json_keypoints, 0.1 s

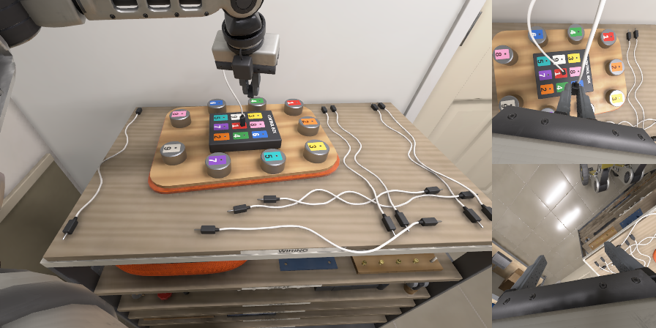R 343 -381 292, 0 0 -100, 0 100 0, 110. L 544 234 202, 43 10 -90, 22 -97 0, 12. Base. Head 26 44. Camera 114 36 422, 65 32 -69, 44 -90 0
{"right": {"points": [342.7, -380.9, 411.8, 342.6, -445.9, 291.8, 342.8, -315.9, 291.8]}, "left": {"points": [492.0, 221.8, 309.7, 547.5, 218.6, 202.2, 540.4, 249.6, 202.3]}, "base": [0.0, 0.0, 0.000], "head": [0.454, 0.759]}

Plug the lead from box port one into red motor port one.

{"right": {"points": [342.6, -380.9, 412.0, 342.5, -445.9, 292.0, 342.6, -315.9, 292.1]}, "left": {"points": [530.3, 195.3, 297.4, 601.0, 201.2, 200.0, 596.4, 220.7, 200.0]}, "base": [-0.1, 0.0, 0.000]}
